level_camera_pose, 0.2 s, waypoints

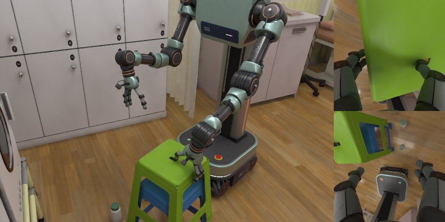R -133 730 1230, 21 95 -22, -67 30 68, 115, tips 0 -67 146, 12 65 147, -12 65 147. L 102 868 923, -22 96 18, -73 -28 62, 100, tips 0 60 145, 12 -57 146, -12 -57 147. Camera 1391, 1 53 85, 100 -3 0
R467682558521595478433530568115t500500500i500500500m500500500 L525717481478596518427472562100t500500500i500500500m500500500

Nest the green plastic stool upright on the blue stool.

R467687558521595478433530568115 L525722481477596518427471562085t500471500i500529499m500528500
